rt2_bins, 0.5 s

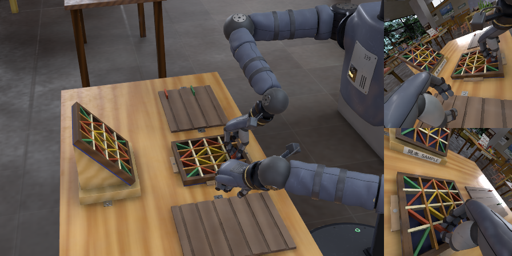R 470 -35 36, 4 1 -100, 72 -69 2, 1, tips 16 38 124, 24 54 125, 6 53 125, -10 43 56, -22 42 51. L 541 203 93, -1 -34 -94, -58 77 -27, 24, tips 15 -27 124, 24 -66 125, 6 -66 126, -10 -40 66, -21 -39 60. Base. Camera 832 1222 929, -16 -84 -53, -98 20 -3

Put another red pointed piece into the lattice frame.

0 128 129 127 124 132 128 255 127 125 129 129 129 128 129 130 129 128 128 128 128 128 128 128 128 128 128 128 128 192 128 128 128 128 128 128 128 128 128 128 128 128 128 128 128 128 128 128
